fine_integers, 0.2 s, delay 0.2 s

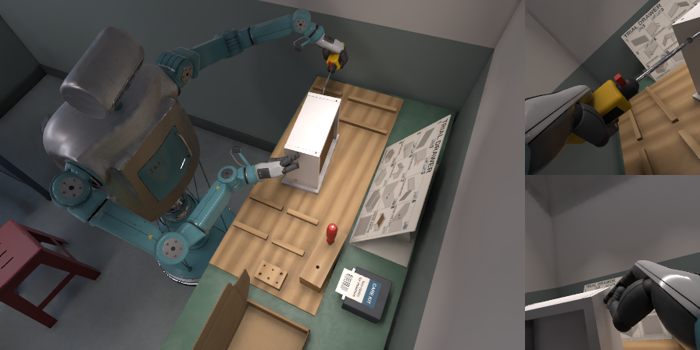R 507 196 222, 45 86 -26, 79 -24 56, 0, tips 21 44 80, 17 46 124, 6 43 75. L 466 655 187, 22 -2 -98, -96 -16 -21, 0, tips 20 -55 101, 20 -54 116, 5 -42 98. Base. Camera 795 -371 1172, -32 42 -85, 88 46 -11
50743,19626,22219,-15070,-17287,-17035,0,2082,4408,8018,1749,4606,12384,594,4341,7463,46588,65520,18671,-22868,19408,-2701,0,2014,-5504,10073,2043,-5379,11556,526,-4151,9840,0,0,0

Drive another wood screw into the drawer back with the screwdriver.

50550,19855,22244,-15006,-17318,-17014,0,2142,4435,7987,1751,4692,12379,592,4340,7452,46307,65251,19373,-22877,19414,-2715,0,2460,-8052,7726,2030,-3776,10657,603,-3033,8262,3,-2,-1
